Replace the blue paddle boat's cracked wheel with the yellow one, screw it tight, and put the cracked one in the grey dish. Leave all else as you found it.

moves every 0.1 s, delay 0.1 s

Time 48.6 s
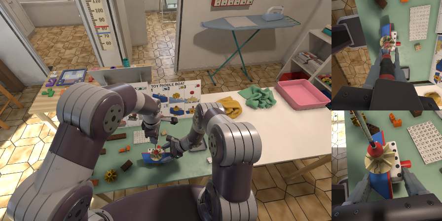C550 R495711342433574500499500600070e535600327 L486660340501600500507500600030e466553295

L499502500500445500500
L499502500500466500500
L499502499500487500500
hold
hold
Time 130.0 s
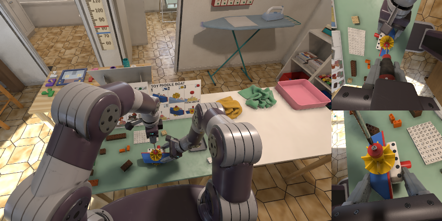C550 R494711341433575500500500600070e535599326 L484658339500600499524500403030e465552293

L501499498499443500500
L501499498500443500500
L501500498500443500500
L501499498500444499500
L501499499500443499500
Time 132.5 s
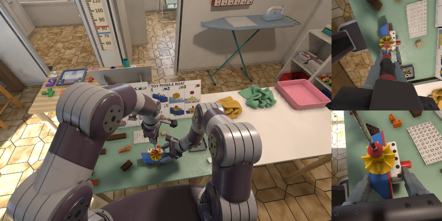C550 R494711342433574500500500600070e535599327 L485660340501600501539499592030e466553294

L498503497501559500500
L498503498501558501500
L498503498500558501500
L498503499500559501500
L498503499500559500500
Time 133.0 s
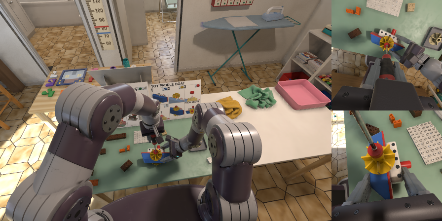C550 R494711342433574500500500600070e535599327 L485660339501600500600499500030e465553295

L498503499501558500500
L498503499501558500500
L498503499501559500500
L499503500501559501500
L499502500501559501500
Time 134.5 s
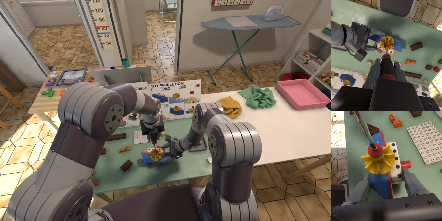C550 R494711342433574500500500600070e535599327 L484661341499600500402499481030e466554295

hold
L499496498500497500500
L499491498500491500500
L499491498499472500500
L499495498499454500500
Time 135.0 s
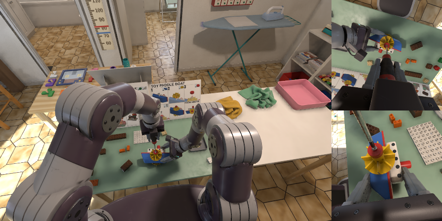C550 R494710341433574500500500600070e535599326 L484659340499600501403499477030e465553294

L498498498500445500500
L499499498500444500500
L499499498500444500500
L499499497499443500500
L499499497499443499500
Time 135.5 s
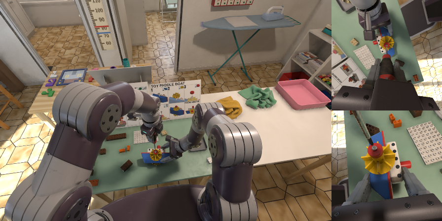C550 R494711341433574500500500600070e535599326 L484658340499600499462499407030e465553294

L500500497500443499500
L500500498500443500500
L501499498499443500500
L501499498499443500500
L501499498500443500500
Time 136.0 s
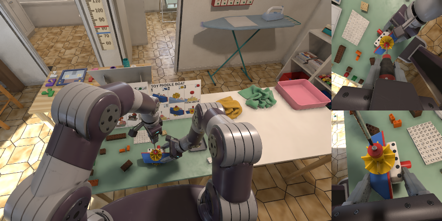C550 R494711341433575500500500600070e535599326 L484658339500600499562499421030e465552293

L501499498500443500500
L501499498500443499500
L501499499500443499500
L501499499500443500500
L501499500500443500500
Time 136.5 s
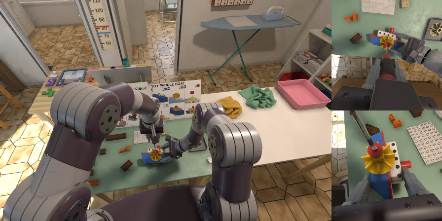C550 R494711341433574500500500600070e535599326 L485658339501600500599499515030e465552293

L501499500500443499500
L501499500500444499500
L500499500500443500500
L500500500500443500500
L500500501500443500500
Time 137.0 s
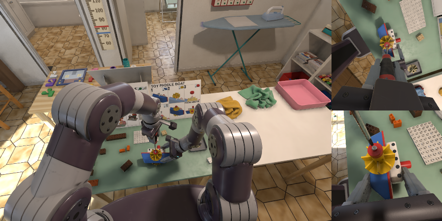C550 R494711341433575500500500600070e535599326 L485658339501600501537499593030e465552293

L499499501500443499500
L499499500500446499500
L499502499500466500500
L499505499
L500506499500498500500
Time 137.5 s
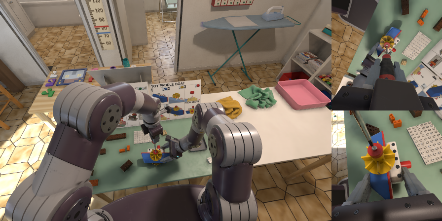C550 R494711341433575500500500600070e535599326 L485659340500600501449499586030e466553294

L500505499500504500500
L500503498500525500500
L499503497500547500500
L499503497500558500500
L499503497500561500500
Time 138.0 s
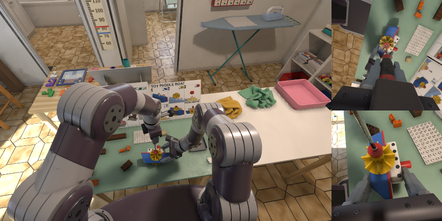C550 R494711342433574500500500600070e535599327 L485660340500600501479499598030e466554295

L499502497501561501500
L499502497501562501500
L498502498500561501500
L498502498500562500500
L498502498501561500500
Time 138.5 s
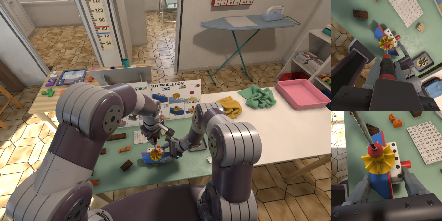C550 R494711342433574500500500600070e535599327 L485661339501600500578499562030e465553295

L498502498501561500500
L498502499501561501500
L498502499501562501500
L498502499501562500500
L498502500500561500500
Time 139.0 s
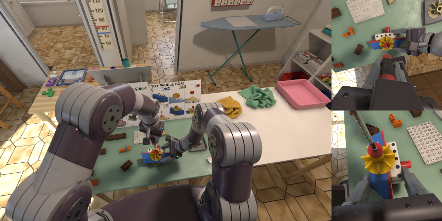C550 R494711342433574500500500600070e535599327 L484661339501600499585499448030e465553295

L499502500500561501500
L499502500501562501500
L499502499501563500500
L499502500501558500500
L499502499500538500500
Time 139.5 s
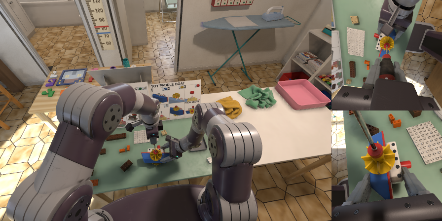C550 R494711342433574501501500600070e535599327 L484661340500600499504499400030e465554295

L500502499500516500500
hold
L500502498500503500500
L499502498500502500500
L499501498500497500500
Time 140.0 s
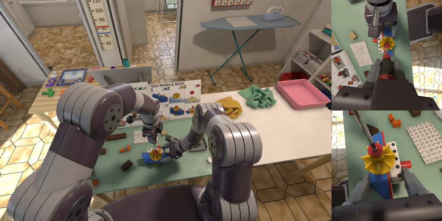C550 R494711342433574501501500600070e535599327 L484661340499600500472499404030e465554295

L499499498500492500500
L500492498
R499499498500500500525 L500485498500497500500
L500487499
L499494499499500500500
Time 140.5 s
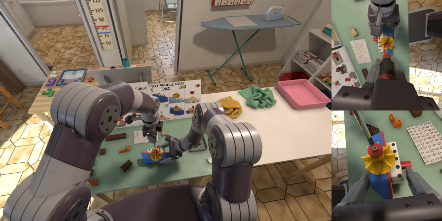C550 R494710341433574500500500600094e535599326 L484657340500600500480500402030e465552293

R500500499
R502497500 L499500499500498499500
R512481500 L498499497499487494500
R522463499501500500466 L497497496498475489500
R521453499502498499500 L496496496498468486500
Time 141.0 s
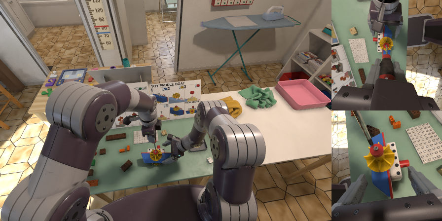C550 R498705341433574500500500600093e536596326 L483657339505600498493498400030e463552292

R515450500502496498500 L496496497497467486500
R508448502502494498500e503474492 L495497498497468486500e485494498
R504447503503492498500 L495497499497468485500
R502445503504492497500 L496498499497468485500
R502446501504492497500 L498498498496469486500
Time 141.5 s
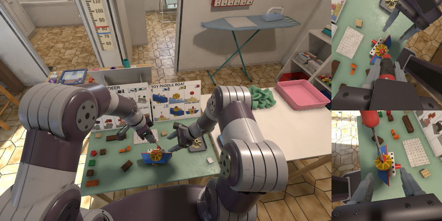C550 R504680343436577499491494599060e541574317 L482657339532595504549487414030e455550291

R503446502504491497500 L499498497493470485500
R503446503504491498500 L499499497490471483500
R503446503504492498500 L500500499488471482500
R500451502504492498500 L501501499488471483500
R487474497 L501501499489472483500
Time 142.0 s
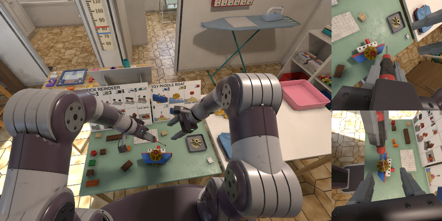C550 R506652346440580497477486596060e540554304 L482656338553584513579457456030e449551290

R474500492 L501500499489472483500
R466513489500499500500 L500500500488471482500
R467515489 L500501500489473483500
R480509492 L499500499494483490500
R493502496 L500499499
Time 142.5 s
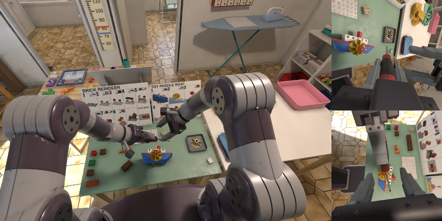C550 R492653342441581496473485595060e535552301 L483657338566570527571430507030e445555291

hold
hold
hold
hold
R490513497 L500499499500500499500
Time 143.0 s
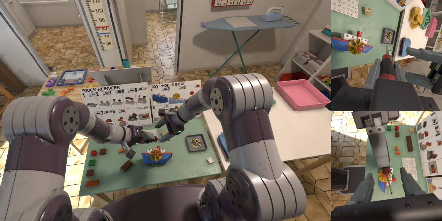C550 R492653342441580496473485595060e534552301 L482657339566569528570429509030e445556290

R481526496
R481525496
R487517497 L499499499
R494508498
hold
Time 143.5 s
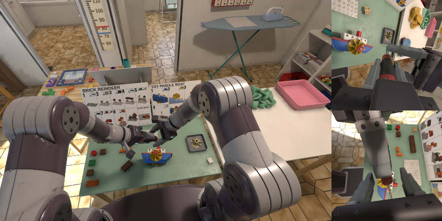C550 R485663340441581495473486595060e530558305 L482657338567569528570429509030e445556290

R500499499
R500499499500500501460
R500499500500500501460
R500499500500500500460
R500499500500500500472
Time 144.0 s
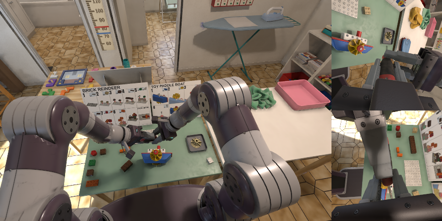C550 R484663341440580496473485595028e529559306 L482657339567569528570429509030e445556291

R500499499
hold
hold
L501499498500500500530
hold
hold
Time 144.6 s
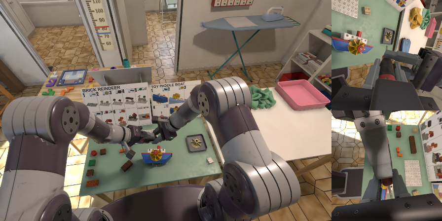C550 R484663341440580495473485595027e530559306 L482657338567569529570429509047e445556290

L500499499
L491490495
L475473489
L464461484
L462459482
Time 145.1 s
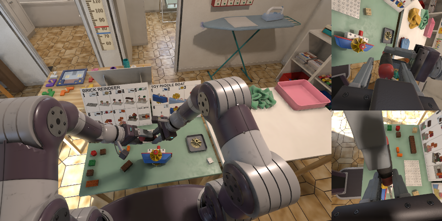C550 R484663340440580495473485595027e529559306 L475650335567569529570429509060e443552286

R507506509501501496500 L471469485
R520518527502503491500 L486485493
R530528541503504487500
R533531546503504486500
R533530545504504486500
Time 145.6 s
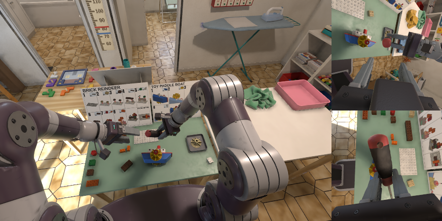C550 R495674355453588499475487596028e530565317 L466640331567569529570429509060e439544275

R533529544504504485500
R534529543504504485500
R533529544504504485500
R533529544504504485500 L500499499
R534529545504504485500
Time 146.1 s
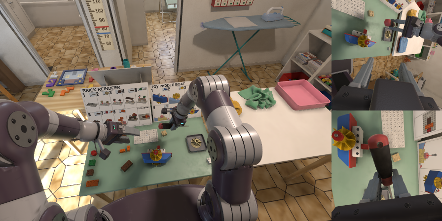C550 R510688376475597505477489597028e531575330 L466640331567569529570429509060e439544276

R534528544504505485500
R534527544505504485500
R533529543505504485500
R531531540504504486500
R524537532504503489500
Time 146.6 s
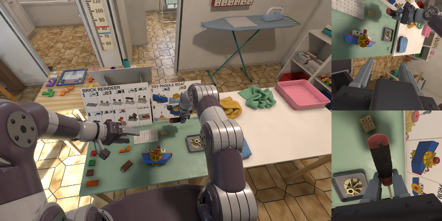C550 R527704399500599511481489598027e532595342 L466640331567569529570429509060e439544275

R515546521
R508545511
R504531506
R502517503
R500508501
